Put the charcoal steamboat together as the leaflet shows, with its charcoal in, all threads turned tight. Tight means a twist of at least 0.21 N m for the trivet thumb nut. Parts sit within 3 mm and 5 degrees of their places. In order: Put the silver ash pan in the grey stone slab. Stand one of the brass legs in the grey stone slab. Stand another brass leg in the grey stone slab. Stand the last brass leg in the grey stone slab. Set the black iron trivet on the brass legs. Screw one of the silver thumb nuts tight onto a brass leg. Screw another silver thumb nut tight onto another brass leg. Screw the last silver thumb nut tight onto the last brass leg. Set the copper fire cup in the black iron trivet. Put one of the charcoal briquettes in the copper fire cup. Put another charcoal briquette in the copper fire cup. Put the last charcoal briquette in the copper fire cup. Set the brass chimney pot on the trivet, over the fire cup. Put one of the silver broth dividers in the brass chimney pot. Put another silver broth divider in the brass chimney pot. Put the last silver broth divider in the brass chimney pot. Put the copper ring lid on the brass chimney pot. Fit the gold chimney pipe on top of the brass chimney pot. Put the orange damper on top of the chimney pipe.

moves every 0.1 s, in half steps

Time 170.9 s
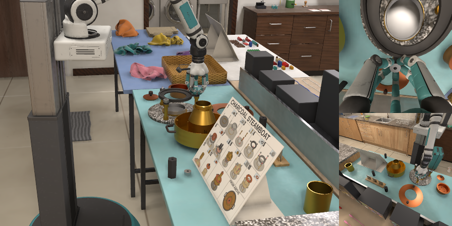C523 R537682746500600500555500583022t500482646i518494647m511514647r489517646l481495646e483536720

R500498496502608499500
R500498496500608500500
R498498496500608500500
R498498494500608500500
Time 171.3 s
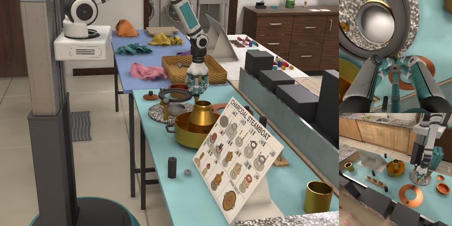C523 R537682746500600500600500509022t500481646i518494647m511514647r489516646l481495646e483536721

R498498494500610500500
R498498494500610500500
R498498494500608500500
R498498494500608500500
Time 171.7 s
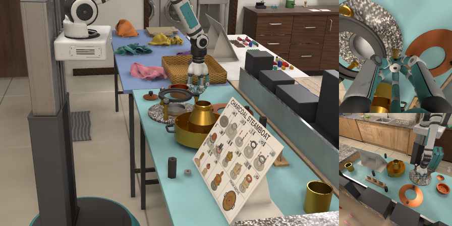C523 R537682746500600500576500435021t500481646i518494647m511514647r489516646l481494646e483536720

R496498495500608500500
R496498495500608500500
R496498495500608500500
R496498495500608500500m491490493r506489494l513501494
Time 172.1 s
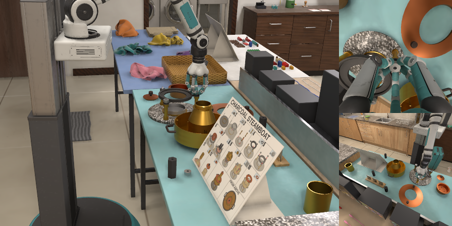C523 R537682746500600500507500400021t500481646i518494647m511514647r489516646l481494646e484536720

R497498497500608500500
R497498497500610500500
R497498497500610500500
R497498497500594500500
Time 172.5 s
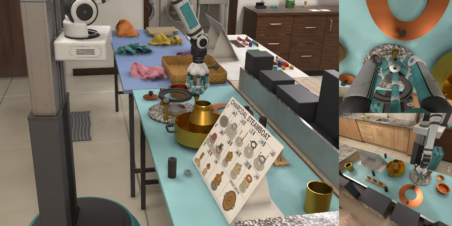C523 R537682746500600500434500425021t500481646i518494647m510514647r488516646l481494647e484536720

R497498497500554500500
R497498499500520500500
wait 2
R497496499t500505498i492504496m494494496r504493496l509501496
Rt500501499i498501499m499498499r501498499l502500499
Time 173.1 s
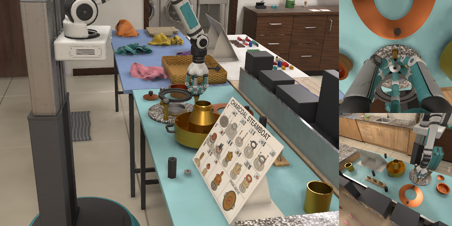C523 R537682746500600500423500436022t500481646i518494647m510514647r488516646l481494647e484536720

R497494499t500499500i501500500m500501500r500501500l499500500
R497494499500492500500m500501500
R497494499500456500500t500499500m500501500r499501500l499500500
R499496498500416500500i500500499
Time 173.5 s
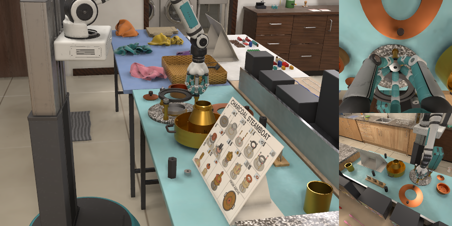C523 R537681746500600500439500421026t500478647i520494647m511516647r487517647l480493647e483535720

R498498496500396500500t500497499i503499499m502502499r498503499l496499499
R498498496500392500500t500496500m503502499r498502500l497499500
R499498498500392500500t500497500m503502499
R497498499500392500500t500499500i503499500m502503500
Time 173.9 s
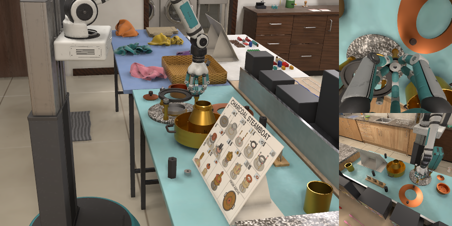C523 R537681746500600499513499401032t500475646i522493646m514518646r485519646l477493647e483536720

R497498499500392500500r500501500
R498498496500392500500l499500500
R498498496500392500500
R498498496500392500500
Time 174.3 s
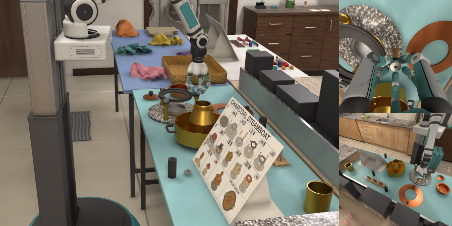C523 R537681746500600499580499440033t500476646i524493646m514520647r486520646l476492647e483535720

R499498498500392500500
R499498498500392500500
R497498499500392500500
R497498499500392500500t500499501
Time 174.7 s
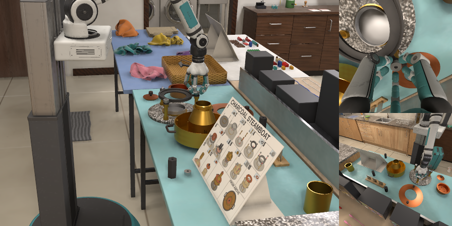C523 R537681746501600500599499515033t500476646i524493646m514520647r486520646l476492647e483535720

R497498499500392500500
R499498498500392500500
R498498496500392500500
R499498498500392500500
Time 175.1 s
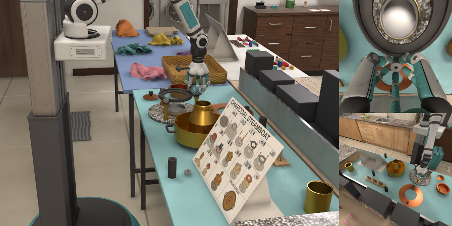C523 R537681746500600500559500581034t500475647i524493646m514520647r486520646l476492647e483535720

R497498499500392500500
R497498499500392500500
R497498499500392500500
R499498498500392500500
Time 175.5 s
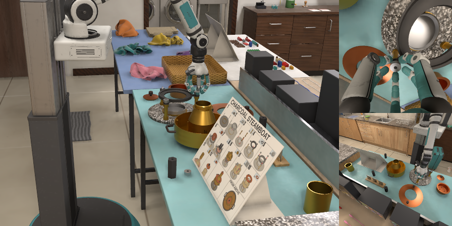C523 R537681746500600500483500599034t500475647i524493646m514520647r486520646l476492647e483535720

R498498496500392500500
R498498496500392500500
R497498499500392500500
R497498499500392500500
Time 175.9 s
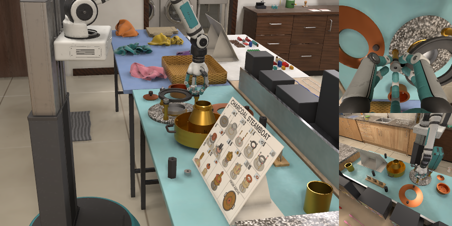C523 R537681746500600500418500557033t500475647i524493646m514520647r486520646l476492647e483536720

R497498499500392500500
R498498496500392500500m501500500
R498498496500392500500
R499498498500418500500
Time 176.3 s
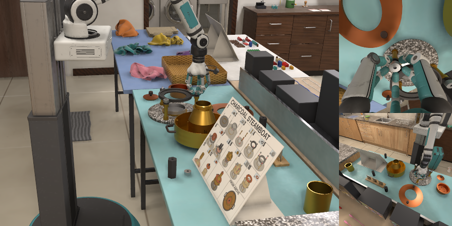C523 R537681746499600500400499492034t500475647i524493646m515520647r486520646l476492647e483536720

R497498499502462499500
hold
R498496496500500500500
R499496498
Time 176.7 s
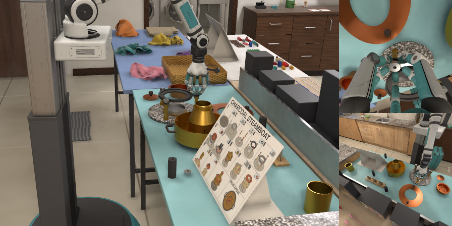C523 R537681746500600500403500475034t500475647i524493646m515520647r486520646l476492647e483536720

Rt500501500l501500500
R497500499t500505500i497500500m498497500r502498500l504501500
R499502498t500506500i496501500m497496500r502497500l505502500
Rt500506500r502497500l505502500
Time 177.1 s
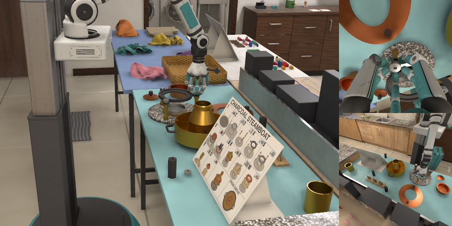C523 R537682746499600500403499475029t500479647i522493646m514518647r487519646l479493647e484536720

Rt500506500i496501500m497496500r502496500l505502500
R497498497500528500500t500500499i496501500m497496499r503496500
R497498497500570500500i496501500m500500499r499500500l501500499
R497500497500598500500i496501500m500500499r499500500
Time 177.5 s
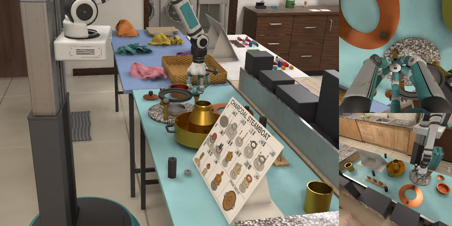C523 R537682746499600500400499507026t500479647i518493647m512516647r488517647l480494648e484536720

R499500498499608498500t500503499i499501499m498498499r501498499l504501498
R499498498499608498500t500506498i495503497m495494498r505493497l509502497
R497498499502608499500t500509496i491504494m492490495r508489494l514504494
R497498499502608499500t500509496i488505493m491489493r509488493l515504492
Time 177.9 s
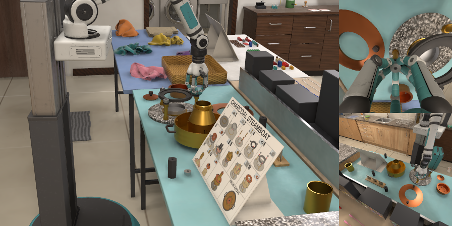C523 R537682746500600500435500576022t500482646i518493646m512515647r488516647l482495647e484536720

R499498498500608500500r508489493
R499498498500608500500
R499496498500608500500l514503493
R499496498500608500500i489506494
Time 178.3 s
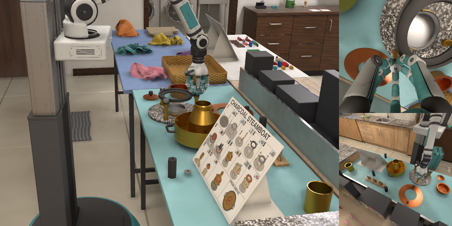C523 R537682746500600500509500600021t500482646i517492646m512515647r489516647l482495647e484536720

R499498498500608500500
R499498498502610499500
R499496498502610499500
R499498498500608500500
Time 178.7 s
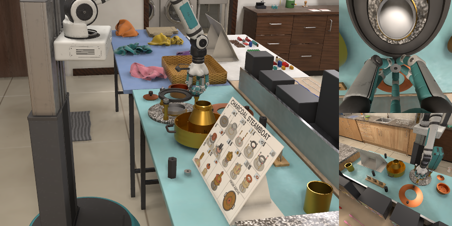C523 R537682746500600500578500563021t500482646i517492646m512515647r489516647l482495647e484536720

R499498498500608500500
R499496498500608500500
R499498498500608500500
R498498496499608498500
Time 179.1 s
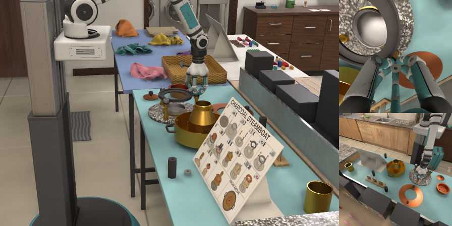C523 R537682746500600500600500499021t500482646i517492646m512514646r489516646l482495647e484536721

R498496496499608498500
R498498496502608499500i490507494r507490494l514502493
R500498496502608499500
R498496496500608500500
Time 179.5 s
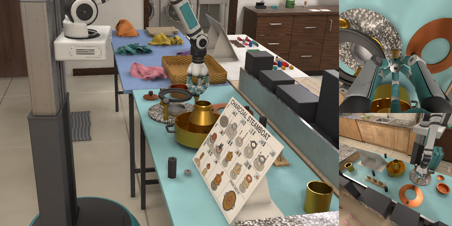C523 R537682746500600500562500421021t500482646i518492646m512514646r489515646l482495647e484536720

R498498496500608500500
R498498496500608500500
R498498496500608500500
R498498496500610500500
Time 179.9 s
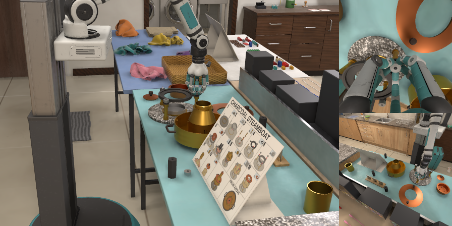C523 R537682746500600500488500401021t500482646i518493646m512514646r488515646l482495647e484536721

R498498496500610500500
R498498496500608500500
R498498496500594500500
R498498496500556500500
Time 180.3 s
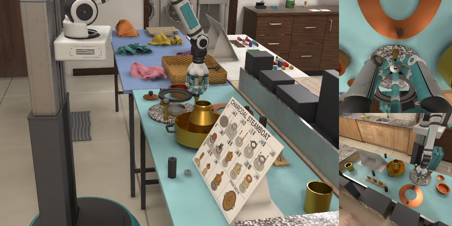C523 R537682746500600500426500433021t500482646i518493646m512514646r489515646l482495647e484536720

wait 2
R497496497i491506495m492491494r507492495l514502493
Rt500504498i496503498m496496497r503496498l506501497
R498494496t500499500i500500499m500501500r500501500l499500500
R498494496499492498500i501500500
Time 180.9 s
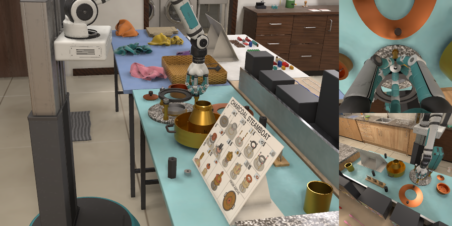C523 R537682746500600500424500435024t500481647i518492646m512516647r487516647l480495648e484536720

R497494497499456498500t500499500m501500500r500501500
R497494497500416500500i501500500m501500500r500501500l500500499
R499496498500396500500t500499500i502499500m502501500r500502500l499499500
R499498498500392500500t500496499i505499500m503504499r498504499l495498499
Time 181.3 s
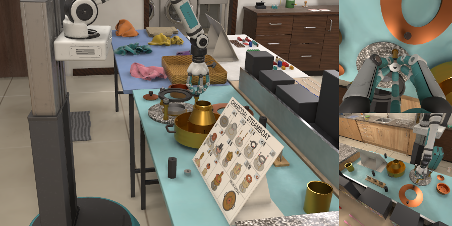C523 R537681746500600500474500403027t500479647i520492646m513516647r487517647l479493648e483536720

R497500497500392500500t500495499i504499500m502504500r498503500l495498499
R497498497500392500500t500496499i503500500l497499499
R499498498500392500500t500499500
R499498498500392500500m500501500
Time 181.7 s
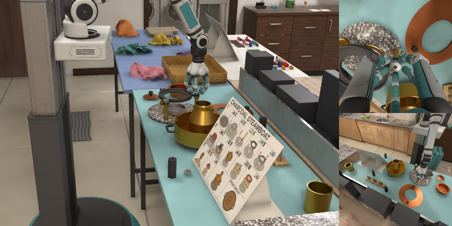C523 R537681746500600500551500414034t500475646i523492646m515520647r485520647l476492646e483536720

R497498499500392500500
R497498499500392500500
R499498498500392500500l500500501
R499498498500392500500
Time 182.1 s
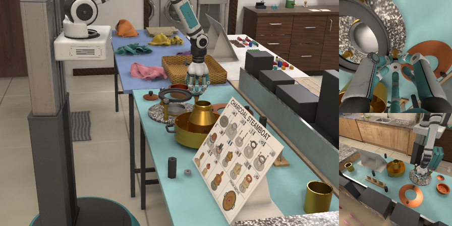C523 R537681746500600500597500476033t500476646i523492646m515520646r485520647l475492647e483536720

R497498497500392500500l501500500
R497498497500392500500
R497498497500392500500t500498501
R499498498500392500500
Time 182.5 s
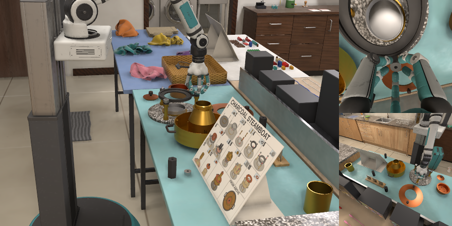C523 R537681746500600500585500552033t500476646i523492646m515520646r485520647l476492647e483535720

R499500498500392500500t500497501
R499498498500392500500t500499501
R497498499500392500500
R497498499500392500500t500501500
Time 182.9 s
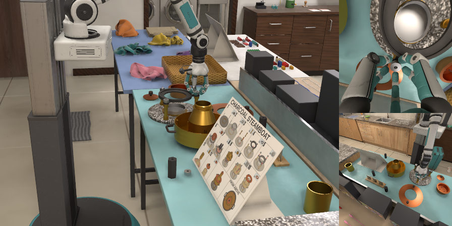C523 R537682746500600500523500597034t500474647i523492646m515520646r485520647l476492647e483536720

R497498499500392500500
R498498496500392500500i501500501
R498498496500392500500
R499498498500392500500
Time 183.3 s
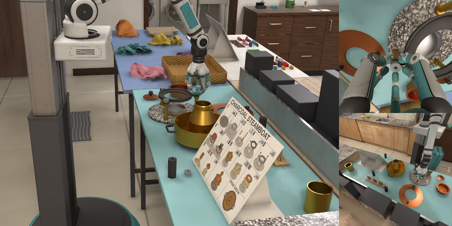C523 R537682746499600500447500585034t500475647i524492647m515520646r485520647l476492647e484536720

R497498499502392499500
R497498499502392499500
R497498497500392500500
R498498496499392498500
